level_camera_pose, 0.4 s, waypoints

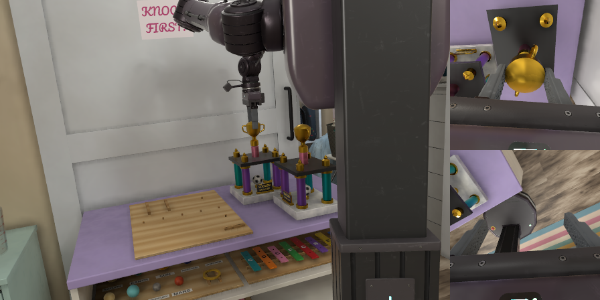R 494 124 1095, 0 100 0, 99 0 -12, 110. L 87 186 1291, -1 100 0, -15 0 99, 53. Base. Camera 459, -2 21 98, 100 9 0
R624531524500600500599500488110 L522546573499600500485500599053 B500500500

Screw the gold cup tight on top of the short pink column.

L522547573499600501563500578046
